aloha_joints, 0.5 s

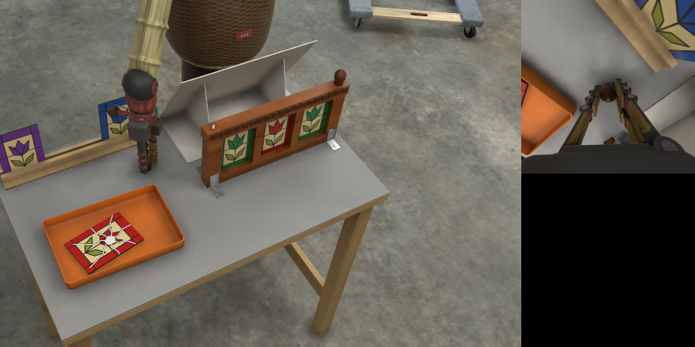R joints 44 45 41 57 1 37 -94, 520 -468 26, 2 1 -100, -75 66 -1, 29. Torso joints 392. Base. Camera 1642 -870 1354, -54 38 -75, 48 87 9
[0.770, 0.779, 0.712, 0.992, 0.026, 0.645, -1.646, 0.22, 0.392, 0.000, 0.000, 0.000]

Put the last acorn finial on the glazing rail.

[0.745, 0.627, 0.698, 1.079, 0.020, 0.719, -1.809, 0.00, 0.393, 0.000, 0.000, 0.000]
